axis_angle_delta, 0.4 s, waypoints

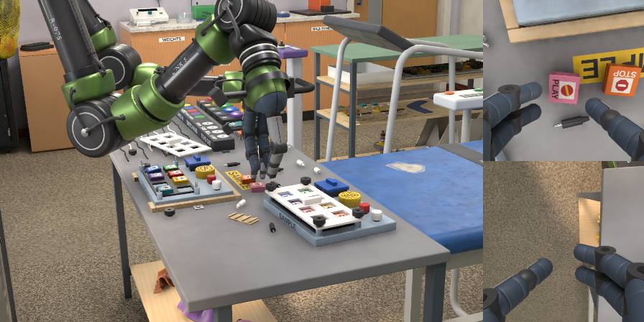R 377 -547 1074, 0 0 -100, -4 100 0, 20, tips 0 -19 145, 12 18 147, -12 18 147. L 568 55 856, 0 -2 -100, 22 98 -2, 41, tips 0 30 145, 12 -28 147, -12 -28 147. Base. Camera 48 -1457 1387, 29 91 -30, 95 -31 -3

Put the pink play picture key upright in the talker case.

right position: 0.0 0.0 0.0; gripper: 2.0; thumb: 0.0 0.0 0.0; index: 0.0 0.0 0.0; middle: 0.0 0.0 0.0
left position: 0.0 0.0 -3.6; rotation: 0.13 0.14 0.98 0.5; gripper: 5.0; thumb: 0.0 0.5 0.0; index: 0.0 -0.5 0.0; middle: 0.0 -0.5 0.0
base: 0.0 0.0 0.0
